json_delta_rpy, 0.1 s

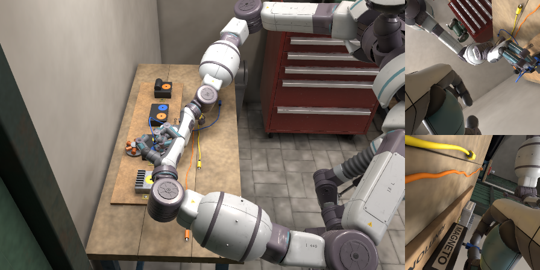R 843 118 71, 94 25 -25, -25 97 1, 0, tips 25 43 133, 28 68 136, 9 56 78. L 825 246 254, 69 -72 9, 72 69 0, 10, tips 24 -36 133, 26 -80 135, 8 -54 93. Base. Camera 657 1020 972, 1 -73 -68, -100 -3 1

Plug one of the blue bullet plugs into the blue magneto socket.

{"right": {"position": {"x": 0.0, "y": -0.1, "z": -0.8}, "thumb": {"thumb_x": -0.1, "thumb_y": 1.1, "thumb_z": -0.5}, "index": {"index_x": 0.0, "index_y": -1.0, "index_z": -0.5}}}
